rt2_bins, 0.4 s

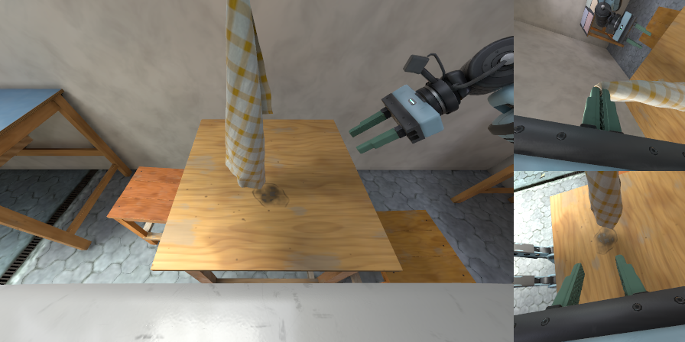R 493 -240 1039, 3 68 -73, 100 -4 -1, 47. L 546 53 1337, 21 -89 -41, -19 38 -91, 2. Base. Head 0 52. Camera 188 0 1307, 62 0 -78, 0 -100 0

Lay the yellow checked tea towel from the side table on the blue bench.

0 133 137 150 164 127 126 140 124 130 128 128 128 90 243 128 128 128 128 128
